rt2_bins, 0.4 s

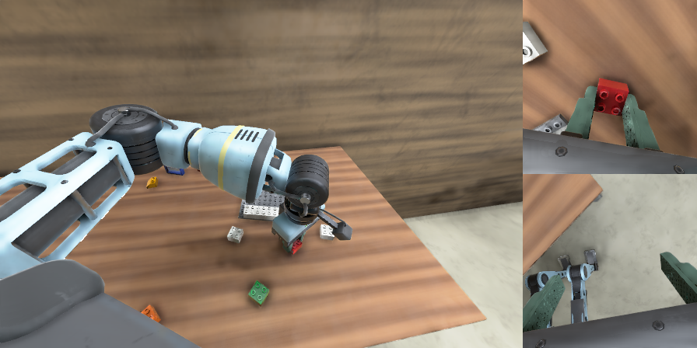R 362 -350 201, 1 0 -100, 0 -100 0, 110. L 462 38 26, 0 0 -100, -87 49 1, 30. Base. Head 21 42. Camera 223 30 454, 69 27 -67, 36 -93 0

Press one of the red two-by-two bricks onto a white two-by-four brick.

0 128 128 128 128 128 128 0 150 142 152 128 128 195 254 128 128 128 128 128
